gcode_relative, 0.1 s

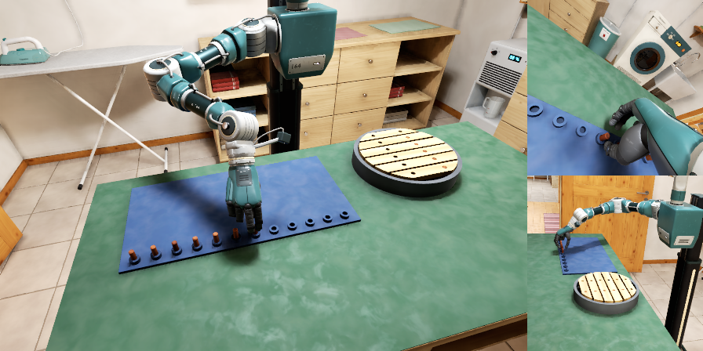R 623 -300 63, 1 0 -100, 99 -15 1, 28, tips 15 25 124, 23 68 126, 7 68 126, -10 40 66, -21 39 60. Base. Camera 1127 -379 586, -78 17 -61, 24 97 -4

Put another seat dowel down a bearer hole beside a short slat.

G91 G1 X0.0 Y0.2 Z-5.8 A0.1 B0.5 C0.0 S21.7
M100 (thumb) -0.2 3.9 0.0
M100 (index) 0.0 -6.0 -1.0
M100 (middle) 0.0 -6.1 -1.0
